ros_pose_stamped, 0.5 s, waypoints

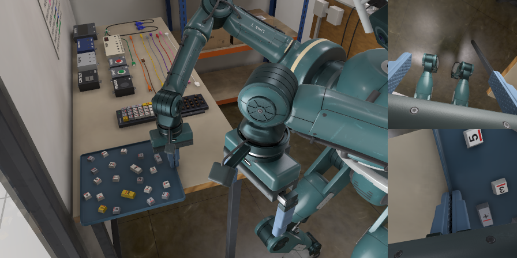R 453 -315 816, 0 1 -100, 96 -26 0, 3. L 479 41 1047, 0 0 -100, 0 -100 0, 110. Base. Camera 714 264 1465, -38 -67 -64, -85 53 -4
right_pose: {position: {x: 0.4532, y: -0.3147, z: 0.8164}, orientation: {x: -0.795, y: -0.607, z: -0.003, w: 0.001}}
right_gripper: {position: 0.0026}
left_pose: {position: {x: 0.4792, y: 0.0411, z: 1.0470}, orientation: {x: -1.000, y: -0.001, z: 0.000, w: 0.000}}
left_gripper: {position: 0.1100}
base: {forward: 0.0000, left: 0.0000, turn_left: 0.000}

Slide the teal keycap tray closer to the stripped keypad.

right_pose: {position: {x: 0.3753, y: -0.2932, z: 0.8164}, orientation: {x: -0.792, y: -0.610, z: 0.000, w: 0.002}}
right_gripper: {position: 0.0033}
left_pose: {position: {x: 0.4791, y: 0.0412, z: 1.0472}, orientation: {x: -1.000, y: -0.001, z: 0.000, w: 0.000}}
base: {forward: -0.0001, left: 0.0000, turn_left: 0.000}
